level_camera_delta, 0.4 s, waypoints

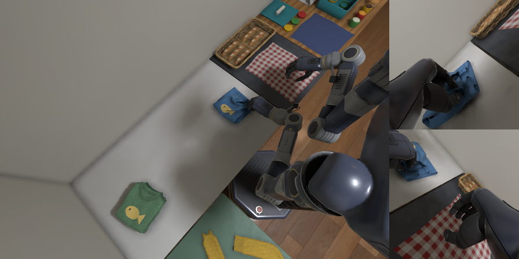R 450 813 567, -13 99 5, -91 -14 39, 32, tips 15 24 124, 21 70 125, 4 70 125, -13 71 122, -28 73 109. L 250 900 461, -44 86 27, 54 49 -68, 0, tips 16 -41 123, 17 -56 124, 7 -45 63, -10 -43 56, -22 -42 51. Base. Camera 930, -4 94 35, 100 4 0

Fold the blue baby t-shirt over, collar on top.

R500500500500500500501t500500500i500500500m500500500r500500500l500500500 L502497499497500497505t499511502i498492502m500503508r500502508l501503506 B500500500
